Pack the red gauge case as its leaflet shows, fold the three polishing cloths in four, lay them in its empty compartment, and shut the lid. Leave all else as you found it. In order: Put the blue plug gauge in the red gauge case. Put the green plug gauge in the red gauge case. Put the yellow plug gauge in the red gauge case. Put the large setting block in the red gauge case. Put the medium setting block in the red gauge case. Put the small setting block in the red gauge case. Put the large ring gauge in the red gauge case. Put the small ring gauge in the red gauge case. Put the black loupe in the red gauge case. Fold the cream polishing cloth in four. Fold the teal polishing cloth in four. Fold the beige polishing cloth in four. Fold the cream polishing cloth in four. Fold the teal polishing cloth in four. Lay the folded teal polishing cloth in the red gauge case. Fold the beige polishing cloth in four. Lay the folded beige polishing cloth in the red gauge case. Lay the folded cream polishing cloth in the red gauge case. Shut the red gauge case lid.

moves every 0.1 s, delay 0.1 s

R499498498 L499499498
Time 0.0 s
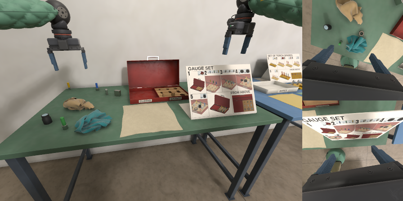C526 R599516414500600500594500534110e661507313 L405532400500600500594500534110e349496287 E480525

R499497498 L500498498
R499494498e496493505 L500494499e504499507
R500490499e496489505 L500490499e504494507
R500485498e496485505 L499486498e504490507
R499482498e496482504 L499483498e504487507
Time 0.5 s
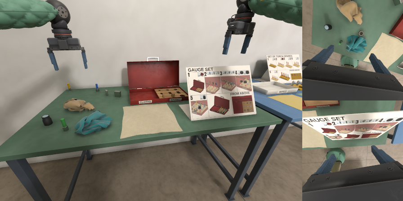C526 R599516414500600500594500534110e661507313 L405532400500600500594500534110e349496287 E480525

R499478498e496477505 L499478498e504484507
R499475498e495475505 L500475498e504481508
R499472498e495474505 L499473498e505481508
R499472499e495474505 L499473499e505480508
R500475498e495475505 L499476499e505481507
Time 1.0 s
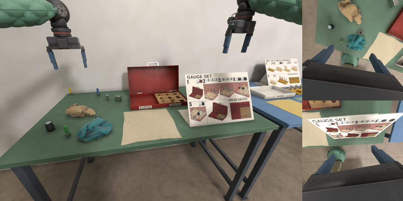C526 R599515414500600500594500534110e661507313 L405531400500600500594500534110e350496287 E480525

R500479498e496477504 L500479499e504483507
R499479498e496477504 L500479498e504483507
R499478498e496477505 L499478498e504483507
R499476498e495476505 L499476498e505482507
R499479498e496478505 L499480498e504484508
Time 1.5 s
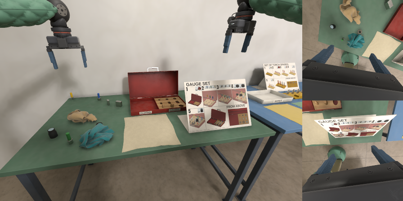C526 R599514413500600500594500534110e661507313 L405530400500600500594500534110e350495287 E480525

R499478498e496477505 L499479498e504483508
R499477499e495476505 L499477499e505481508
R499477498e495476505 L500477498e505482508
R500478498e496477505 L500479498e504483508
R500477498e496476505 L499478498e504482508
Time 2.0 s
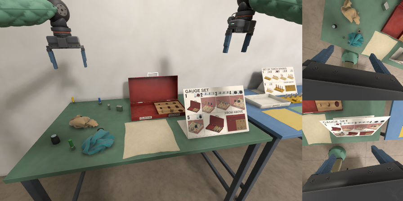C526 R599515413500600500594500534110e661507313 L405531400500600500594500534110e350495287 E480525

R499476498e495475505 L499477498e505481508
R499477498e495476505 L499478498e505482508
R499479498e496477505 L499479498e505483508
R499479498e496477505 L499479498e505484508
R499477498e495476505 L500477499e505483508
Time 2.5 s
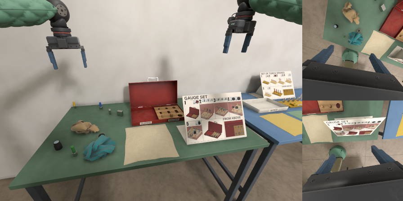C526 R599515413500600500594500534110e661507312 L405531400500600500594500534110e349495286 E480525

R499478498e496477505 L500479499e505483508
R499477498e495476505 L499478498e505482508
R499477498e495476505 L499478498e505483508
R499478498e495477505 L499478498e505484508
R499481498e496479505 L499481498e504485508
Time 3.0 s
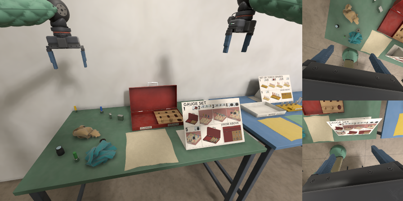C526 R599514413500600500594500534110e661507312 L405531400500600500594500534110e350495286 E480525

R500479498e496477505 L499479498e504483508
R500476498e495475505 L499477498e505482508
R499476498e495476505 L500477498e505482508
R499479497e496477506 L500480498e505483509
R499483498e497478505 L499484498e504484509
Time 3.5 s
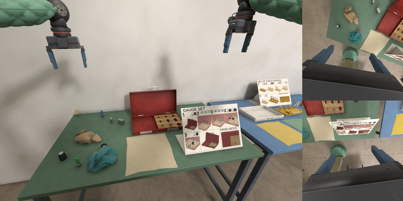C526 R599515413500600500594500534110e661507312 L405531399500600500594500534110e349496286 E480525

R499487498e496482505 L499487498e504489508
R499491498e495488505 L499492498e505495508
L499496498
hold
hold
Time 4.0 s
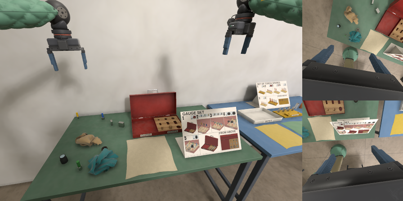C526 R599516413500600500594500534110e661508312 L405532399500600500594500534110e349496286 E480525

hold
L499498498
E501502
E504519
E511547
E517574
E520584
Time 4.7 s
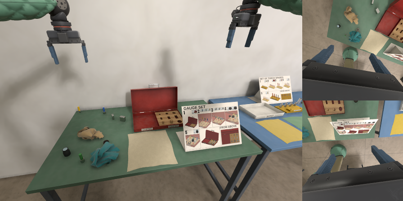C532 R604514411500600500595500531110e663505308 L409530402500600500595500531110e351493290 E482532

E517572
hold
hold
hold
hold
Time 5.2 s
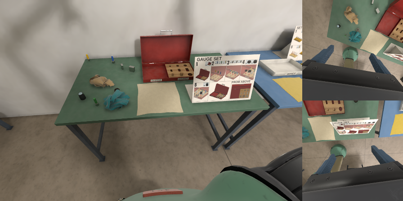C549 R616508406500600500597500525110e668499299 L422524411500600500597500525110e355487303 E486548

hold
hold
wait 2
B503499499
B506499498
B509498497
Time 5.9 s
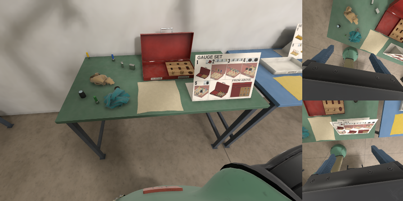C549 R616507406500600500597500525110e668499300 L422523411500600500597500525110e355487304 E486549

B513497496
B516497495
B519497494
B522495493
B525494492
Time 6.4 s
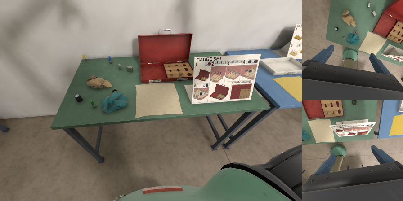C549 R616507406500600500597500525110e668499300 L422524411500600500597500525110e356487304 E486549

B527494492
B529494491
B530494490
B532494489
B533493489
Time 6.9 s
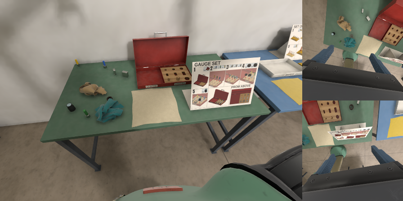C549 R616508406500600500597500525110e668499299 L422524411500600500597500525110e355487303 E486549

B534493489
B535493489
B535493489
B533493490
B533493490
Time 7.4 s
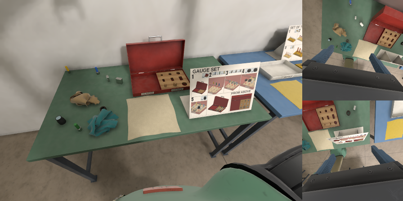C549 R616508406500600500597500525110e669499299 L422524411500600500597500525110e356487303 E486549

B532493490
B531493490
B528494491
B526495491
B524495492
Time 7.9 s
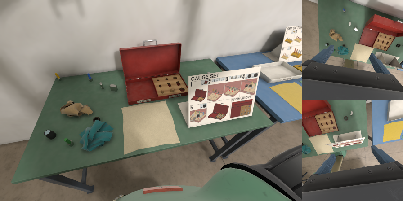C549 R616508406500600500597500525110e668499299 L422524411500600500597500525110e355487302 E486549

B522495493
B519496494
B516497495
B512498496
B509498497
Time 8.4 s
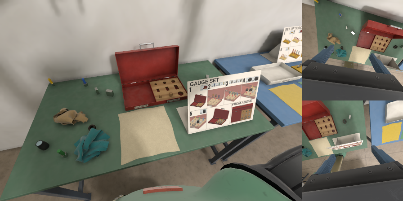C549 R616508406500600500597500525110e669499298 L422524410500600500597500525110e355487302 E486549

B505499498
hold
hold
hold
hold
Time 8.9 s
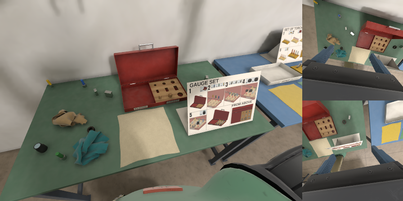C549 R616507406500600500597500525110e669499299 L422523410500600500597500525110e355487303 E486549

hold
L497505500501500500500
L494511499502500500494
L489519499502500501500
L484527500503500501488
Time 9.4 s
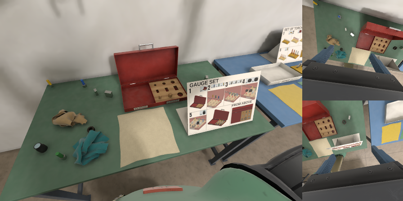C549 R616508406500600500597500525110e668499299 L419528411499600502597500525104e353490302 E486549

L482537502505500501500e489518502
L479541503506500501495e488519501
L478545503506500501500e487522501
L478545503506500501494e487523500
L479544503506500501500e488523501
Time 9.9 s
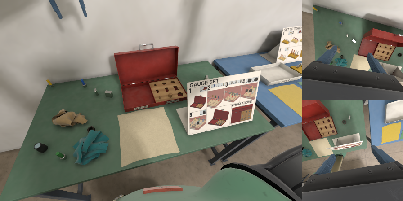C549 R616507406500600500597500525110e669499299 L409551414497599511597500525087e343499299 E486549

L479544502505500501494e488524501
L479544502505500502500e489523501
L478544502506500502494e490523501
L479543503506500501500e491523501
L478545503506500501494e491525501
